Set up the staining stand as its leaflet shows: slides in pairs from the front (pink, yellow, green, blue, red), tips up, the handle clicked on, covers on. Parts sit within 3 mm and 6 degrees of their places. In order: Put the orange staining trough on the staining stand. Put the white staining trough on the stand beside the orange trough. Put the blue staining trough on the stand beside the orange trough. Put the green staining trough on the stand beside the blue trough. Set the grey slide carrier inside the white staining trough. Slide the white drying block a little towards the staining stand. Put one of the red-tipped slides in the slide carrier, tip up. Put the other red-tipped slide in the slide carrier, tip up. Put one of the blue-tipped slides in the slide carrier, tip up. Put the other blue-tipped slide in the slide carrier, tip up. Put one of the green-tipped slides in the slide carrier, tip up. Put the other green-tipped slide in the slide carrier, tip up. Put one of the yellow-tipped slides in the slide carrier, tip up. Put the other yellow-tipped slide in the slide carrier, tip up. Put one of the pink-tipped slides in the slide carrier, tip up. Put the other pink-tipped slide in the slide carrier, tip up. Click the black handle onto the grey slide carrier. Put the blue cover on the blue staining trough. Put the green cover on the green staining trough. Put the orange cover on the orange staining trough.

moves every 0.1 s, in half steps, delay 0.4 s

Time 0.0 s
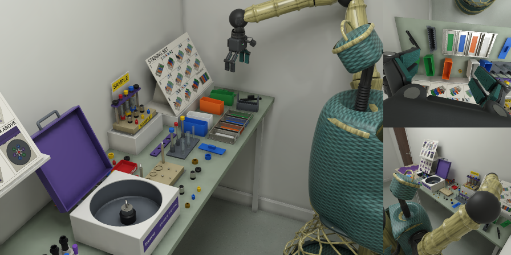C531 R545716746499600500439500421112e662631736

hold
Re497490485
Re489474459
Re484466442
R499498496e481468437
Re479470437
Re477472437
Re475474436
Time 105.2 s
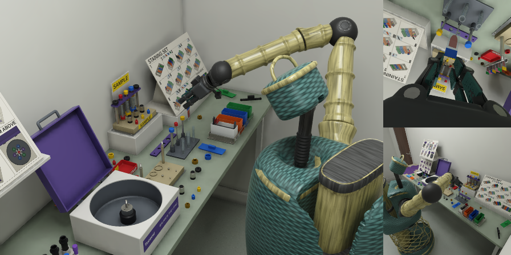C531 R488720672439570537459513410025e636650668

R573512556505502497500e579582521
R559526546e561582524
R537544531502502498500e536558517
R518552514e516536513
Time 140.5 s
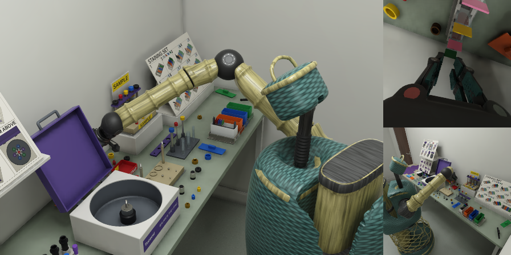C531 R385756624441577524462500407025e527671645

R500464500e509492504
R500428500e518480503
R504402501e524470500
R511400504e530466502
R541422522502500500500e552460518
R573450536502500498500e571458534
R593468548502500498500e586460543
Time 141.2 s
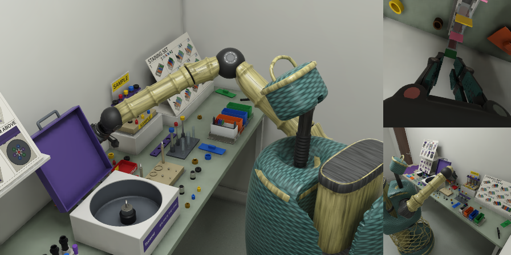C531 R385748624441577524462500407025e529668645

R597480549502502498500e588466543
R597482549503502496500e590468539
R599480549e593470538
R599480547503502496500e593476534
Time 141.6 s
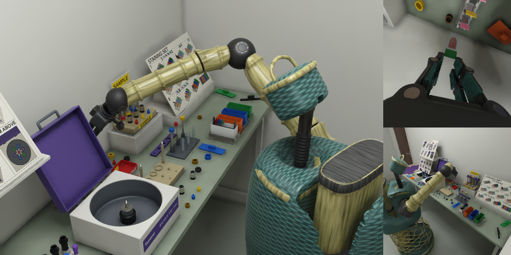C531 R394731629441576525462501407025e540660649

R601480549505502495500e596478530
R601480549505502495500e596482528
R599480549505502497500e597486526
R597482549505502497500e595490524
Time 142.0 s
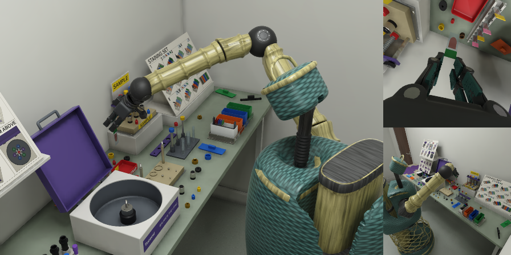C531 R416726639441576527462503408025e561652657

R599484549505504495500e598494522
R601486547503504494500e598498520
R601490549503502494500e600502519
R599496549505502495500e600510519
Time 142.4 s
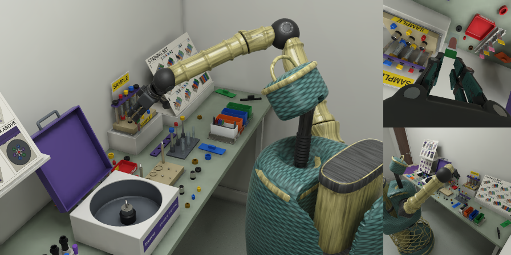C531 R438721649443576530461507408025e583648664

R599500549505502497500e600518519
R598506551e604524520
R598510551502502498500e605530518
R598516551e603538517
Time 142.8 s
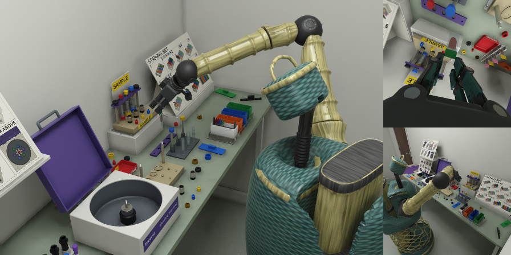C531 R457718659445577533459510409025e605647668

R595520548503502496500e601542515
R595522548e599548513
R597524549502502498500e602556511
R598526551502502498500e604564507
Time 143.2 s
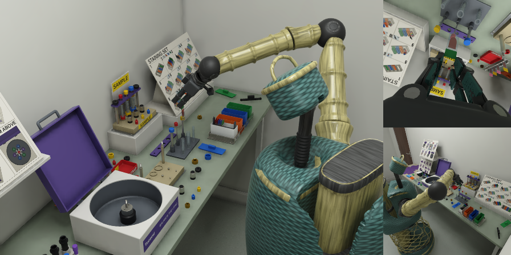C531 R482719671446576536459514410025e629653672

R594526550502502498500e599570504
R583528544502502498500e589570502
R569532535e571562501
R545544523e542548504
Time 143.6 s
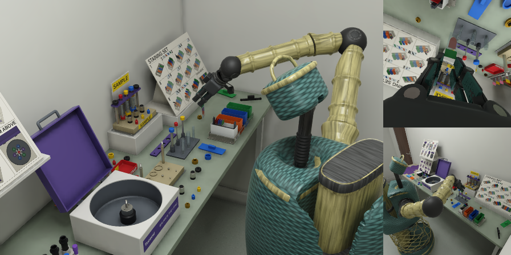C531 R504723682447576538458515411025e652664675

R519554510e515530507
R504556501e500522510
R500548498
R500528498
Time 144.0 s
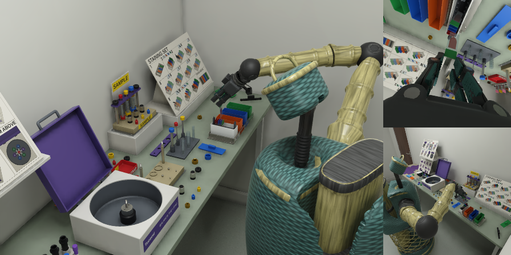C531 R522730691448576539457517411025e672680676

hold
hold
R498498500
hold
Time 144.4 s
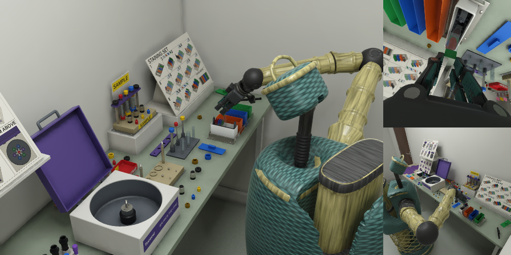C531 R525741693448576540457517411025e674685678

hold
R498502498502500498500
R496506497
R497510495502502498500
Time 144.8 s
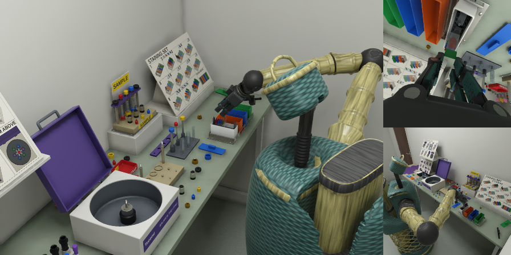C531 R525743692448576540457517411025e674685678

R498510498
R498506498
R500506498
R500504498
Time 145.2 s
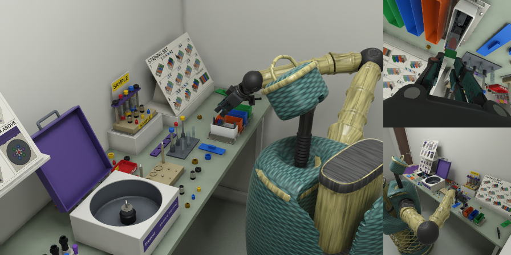C531 R525743692449576540457518412025e673685678

R498502498
R498504498
R500506500498500502500
R503506505493500503500
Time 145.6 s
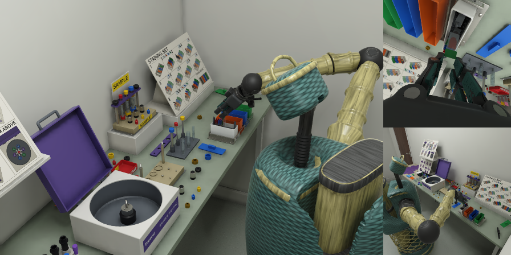C531 R525745692450576541456519412025e672684678

R505506507491500502500
R505506507491500504500
R503506507493500505500
R503506507493500505500
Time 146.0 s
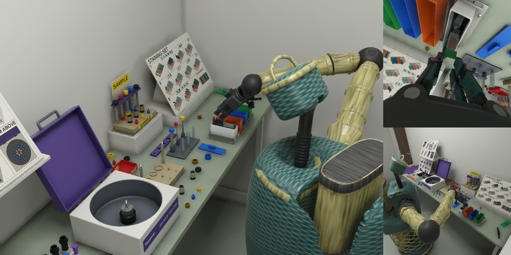C531 R524746692449576541456519412025e672685679

R503508507493500503500
R503508505493500503500
R501508504493500503500
R501508504495500503500
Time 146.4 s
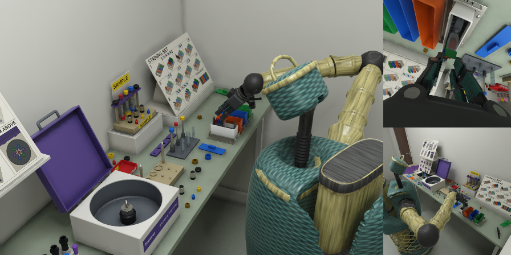C531 R526748693447577536456511411025e675689679

R502510502496500501500
R502510502496500501500
R500510502
R500510500
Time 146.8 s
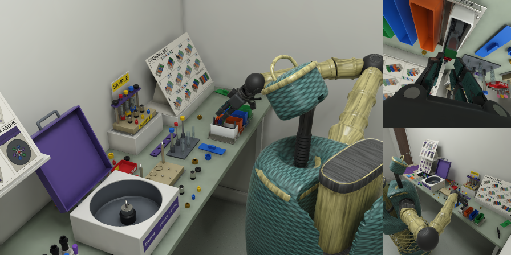C531 R526750695445577532456505410025e677692679

R500510498
R500510498500500500510
R500506500500500500508
hold
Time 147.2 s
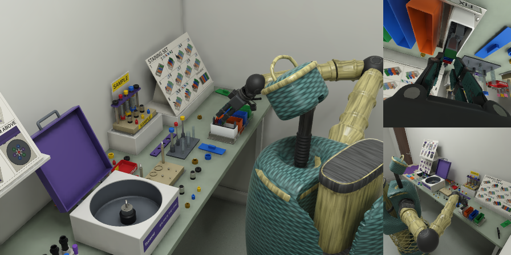C531 R527752696444577529456502410025e678694679

hold
hold
hold
R491468494
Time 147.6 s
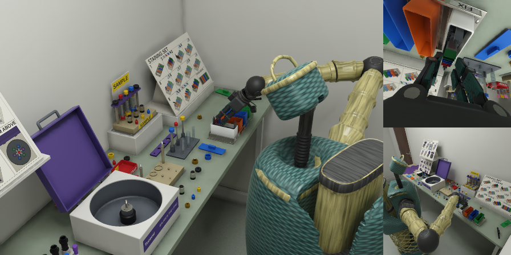C531 R527754696444577529456502410034e678695680

R480436486e482470497
R457430470
R433440455
R420446448500498500500
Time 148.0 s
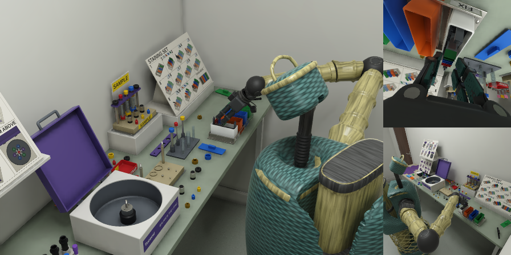C531 R527754696444577529456502410033e678695680

R421448446e417426497
R421454444e415434496
R417462444500498502500
R413470443
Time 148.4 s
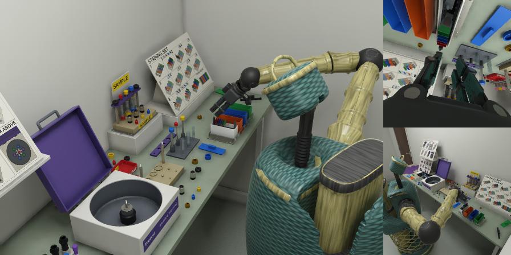C531 R518741690444577529456502410033e669683679

R412480439500496500500e403446488
R412492439e400456489
R414504439500498502500e399462487
R416512439e399468487
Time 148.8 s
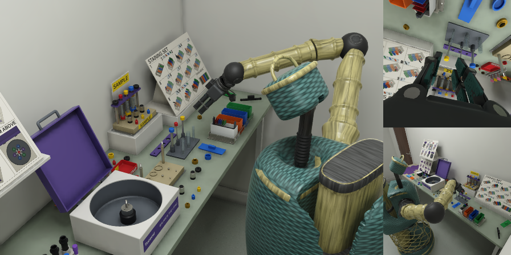C531 R500730678444577529456502410033e650667678

R414518435500496502500e397474485
R414522437e395480482
R416522437500498502500e396484479
R418520436499498504500e399486475
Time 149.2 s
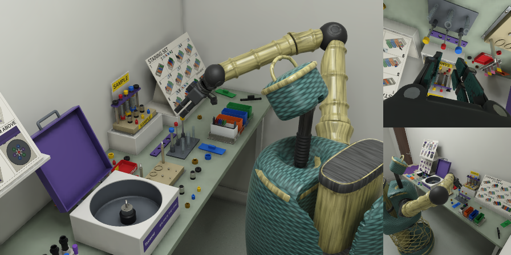C531 R480728665443578528458502409033e627656675

R420520436500498502503e401492473
R421520434500498502500e400496469
R419522432e403498465
R421518432500498502500e403500462
